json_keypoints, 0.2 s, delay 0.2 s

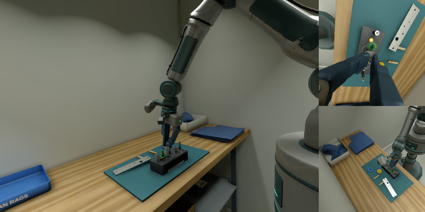R 563 41 115, 19 -4 -98, 97 -15 19, 8. Base. Camera 178 582 370, 60 -79 -13, -80 -59 -8
{"arm": {"points": [539.6, 45.6, 233.1, 549.2, 43.3, 112.7, 576.0, 39.1, 118.1]}, "base": [0.0, 0.0, 0.000]}

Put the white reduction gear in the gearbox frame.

{"arm": {"points": [539.7, 46.2, 222.8, 553.0, 43.2, 103.1, 572.6, 40.2, 107.1]}, "base": [-0.1, 0.1, 0.000]}
